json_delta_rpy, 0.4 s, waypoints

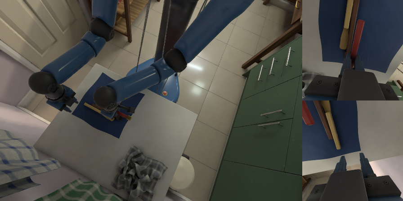R 598 -231 853, 9 0 -100, 100 0 9, 40. L 525 -34 841, 0 0 -100, -100 -3 0, 13. Base. Camera 605 140 1521, -30 -6 -95, -45 89 8

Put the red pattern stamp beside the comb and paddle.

{"right": {"position": {"x": 0.1, "y": 0.2, "z": -0.5}, "rotation": {"roll": -0.1, "pitch": 0.1, "yaw": 0.0}}, "left": {"position": {"x": 18.7, "y": -45.3, "z": -13.6}, "rotation": {"roll": -0.3, "pitch": -0.2, "yaw": 0.1}, "grip": 0.00}, "base": {"forward": 0.6, "left": 0.3, "turn_left": 0.0}}
